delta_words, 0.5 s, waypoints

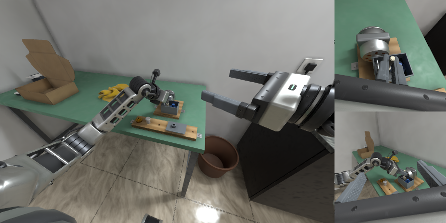R 127 110 238, -66 7 75, 73 -15 66, 110. L 4 310 500, 48 61 63, 79 0 -61, 7. Camera 411, 0 62 78, 100 0 0

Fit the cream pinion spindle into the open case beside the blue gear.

R right 0 L down 12 close 7
